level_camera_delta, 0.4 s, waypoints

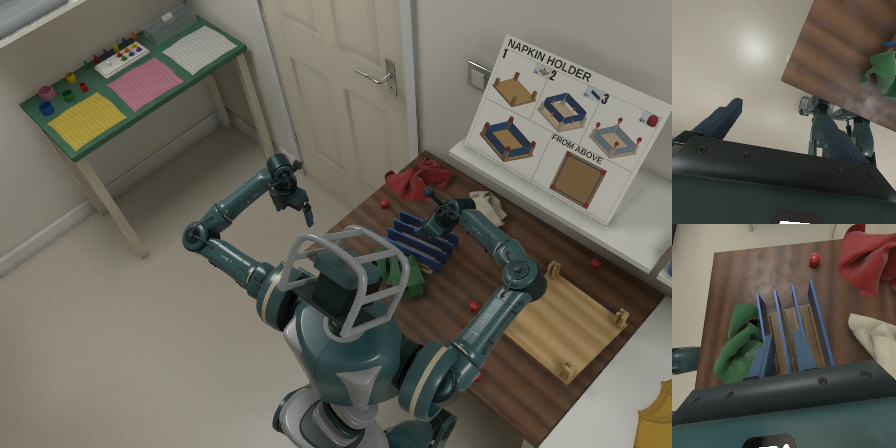R 47 1477 1119, -50 79 36, 57 0 82, 26. L -328 1411 1158, -1 100 0, 81 1 -59, 110. Base. Camera 2369, -11 78 61, 99 14 0

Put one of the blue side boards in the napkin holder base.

R522547567 L500500500 B500500500
